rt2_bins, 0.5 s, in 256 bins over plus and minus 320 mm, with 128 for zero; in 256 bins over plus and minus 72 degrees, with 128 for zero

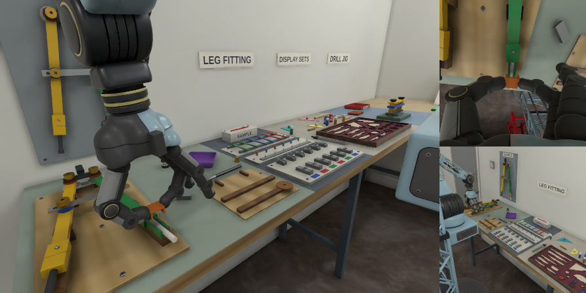R 459 399 72, 1 -10 -99, 8 -99 10, 21, tips 0 -25 158, 30 95 176, 0 19 160, -30 95 176. Camera 134 533 297, 71 -62 -33, -67 -74 -4

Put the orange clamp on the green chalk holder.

0 128 127 125 129 127 132 244 128 128 128 128 128 128 128 128 128 128 128 128
